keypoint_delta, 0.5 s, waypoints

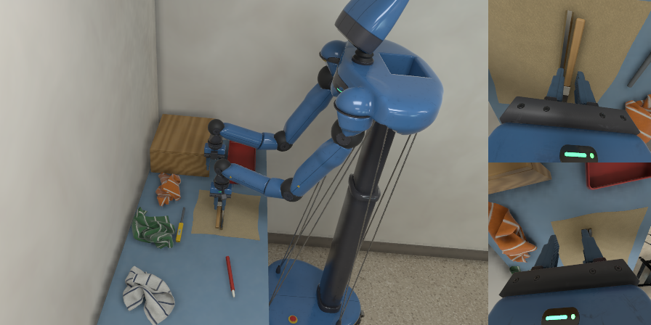R -37 1257 1668, 0 100 0, 100 0 -3, 45. L 3 1348 1496, -1 100 0, -100 -1 3, 24. Base. Camera 2245, 5 59 81, 100 -9 0

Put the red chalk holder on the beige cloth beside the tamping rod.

R500500500 L517492408493501497511501503 B500500500
